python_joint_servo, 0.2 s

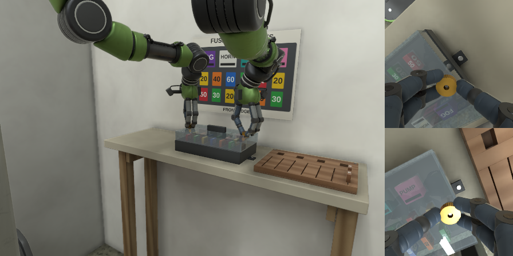R joints -7 19 66 34 -70 110, 594 -109 938, -3 -6 -100, -35 -94 6, 14, tips 0 -16 144, 12 14 146, -12 15 146. L joints -18 20 65 -35 -72 -107, 594 111 938, -5 -4 -100, 67 74 -6, 14, tips 0 16 144, 12 -15 146, -12 -16 146. Torso joints 834. Base. Camera -151 -390 1118, 82 53 -22, 55 -84 1
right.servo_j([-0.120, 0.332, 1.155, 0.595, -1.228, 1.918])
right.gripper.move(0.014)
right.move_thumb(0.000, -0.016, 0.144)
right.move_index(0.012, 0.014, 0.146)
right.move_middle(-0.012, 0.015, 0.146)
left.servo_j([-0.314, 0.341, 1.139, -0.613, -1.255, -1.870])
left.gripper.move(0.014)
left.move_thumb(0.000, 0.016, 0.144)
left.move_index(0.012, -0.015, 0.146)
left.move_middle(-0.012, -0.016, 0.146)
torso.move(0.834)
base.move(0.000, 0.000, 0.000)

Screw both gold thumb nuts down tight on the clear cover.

right.servo_j([-0.156, 0.268, 1.244, 0.398, -0.988, 2.439])
right.gripper.move(0.001)
right.move_thumb(0.000, 0.001, 0.137)
right.move_index(0.012, 0.000, 0.139)
right.move_middle(-0.012, 0.000, 0.140)
left.servo_j([-0.277, 0.275, 1.234, -0.424, -0.999, -2.384])
left.gripper.move(0.000)
left.move_thumb(0.000, -0.001, 0.138)
left.move_index(0.012, 0.000, 0.140)
left.move_middle(-0.012, 0.003, 0.138)
base.move(0.000, 0.000, 0.001)
